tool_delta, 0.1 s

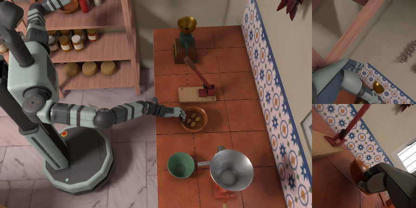R 92 1355 763, 50 87 -3, 86 -50 -4, 1, tips 13 34 104, 16 49 105, 2 45 106, -10 46 102. L -254 1042 1401, 75 -4 -65, -65 8 -75, 81, tips 13 10 103, 18 -89 104, 3 -89 105, -11 -90 102. Camera 1413, -3 85 53, 100 3 0

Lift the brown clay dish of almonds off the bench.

R499504489498500500499t503529483i500484492m501490495r501496499 L500500500
